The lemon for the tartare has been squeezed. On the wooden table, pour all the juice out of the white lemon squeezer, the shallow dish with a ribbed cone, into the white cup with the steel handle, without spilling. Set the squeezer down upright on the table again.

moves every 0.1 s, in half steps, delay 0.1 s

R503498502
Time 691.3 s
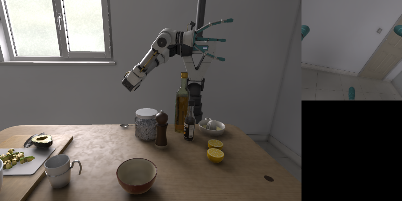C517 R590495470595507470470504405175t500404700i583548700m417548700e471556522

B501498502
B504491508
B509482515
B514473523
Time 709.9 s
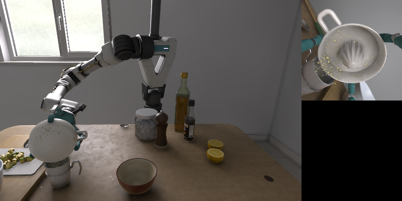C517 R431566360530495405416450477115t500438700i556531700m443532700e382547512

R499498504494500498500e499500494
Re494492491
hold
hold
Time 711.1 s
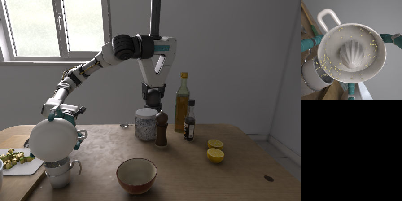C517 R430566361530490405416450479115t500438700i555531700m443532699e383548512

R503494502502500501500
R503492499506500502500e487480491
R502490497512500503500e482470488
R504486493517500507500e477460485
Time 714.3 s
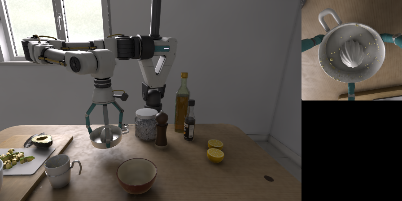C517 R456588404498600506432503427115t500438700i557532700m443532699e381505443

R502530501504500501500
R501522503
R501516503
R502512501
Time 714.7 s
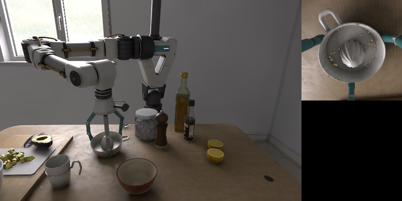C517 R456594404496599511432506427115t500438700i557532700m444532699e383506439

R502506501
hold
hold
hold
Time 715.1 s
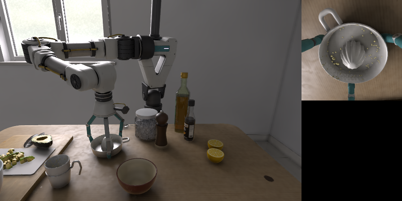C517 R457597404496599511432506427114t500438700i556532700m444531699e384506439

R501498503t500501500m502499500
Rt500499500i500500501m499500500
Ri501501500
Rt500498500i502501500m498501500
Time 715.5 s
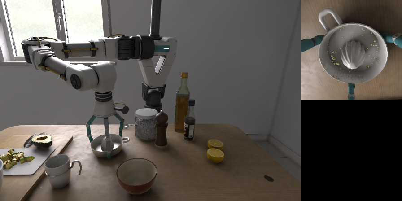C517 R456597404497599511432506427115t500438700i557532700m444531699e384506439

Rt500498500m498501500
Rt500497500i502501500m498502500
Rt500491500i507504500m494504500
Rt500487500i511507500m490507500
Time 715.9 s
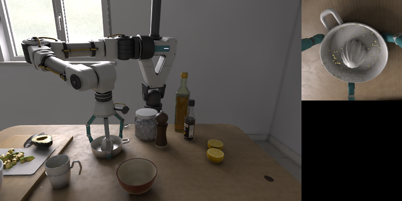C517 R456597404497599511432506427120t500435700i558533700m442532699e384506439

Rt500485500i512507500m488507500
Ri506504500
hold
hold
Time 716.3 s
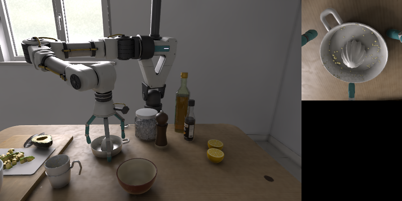C517 R456597404497599511432506427151t500418700i571541700m429541699e384506439

R502492501
R503482502
R502462504
R502440504
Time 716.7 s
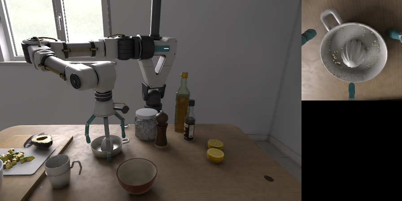C517 R457596404497599511432506427152t500417700i571541700m428541699e384506439

R502420508492500502500
R502406516481500504500
R502402526468500505500
R502410533461500505500
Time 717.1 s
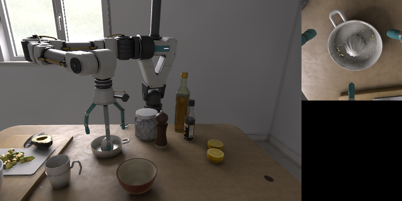C517 R457584404496600506432502427152t500417700i571541700m428541699e382504442

R504420534456500505500
R504428534456500505500
R504436531459500504500
R503450524469500504500
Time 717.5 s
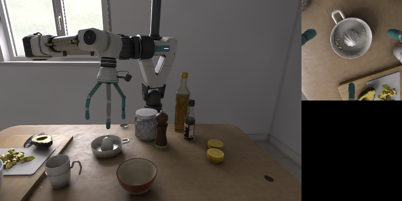C517 R457569408493598480432481429152t500417700i571541700m428541699e378503450

R503468514482500502500
R503484507
hold
hold
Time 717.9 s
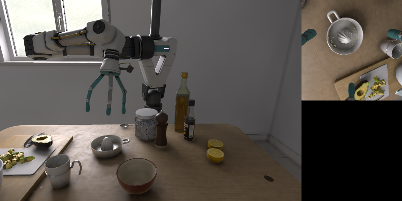C517 R457562410492594467433470432152t500417700i571541700m428541699e377502452

hold
hold
hold
hold
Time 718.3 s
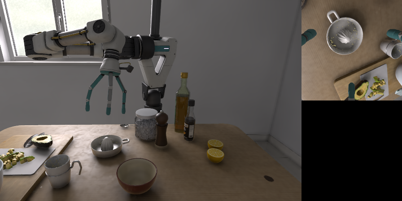C517 R457562410492594467433470432152t500417700i571541700m428541699e377502452

hold
hold
hold
hold
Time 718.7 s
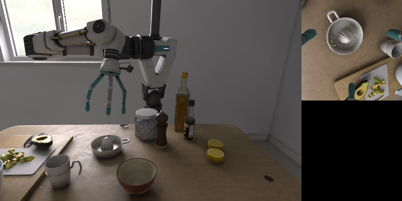C517 R457562410492594467433470432152t500417700i571541700m428541699e377502452

hold
hold
hold
hold
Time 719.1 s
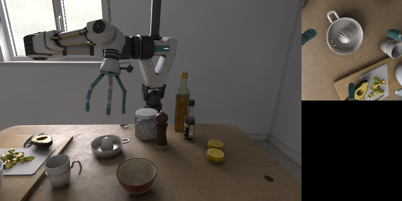C517 R457562410492594467433470432152t500417700i571541700m428541699e377502452

hold
hold
hold
hold
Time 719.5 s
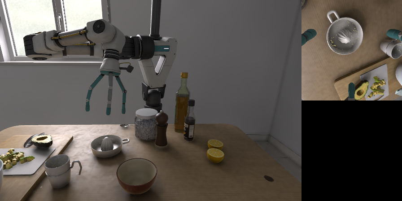C517 R457562410492594467433470432152t500417700i571541700m428541699e377502452

done
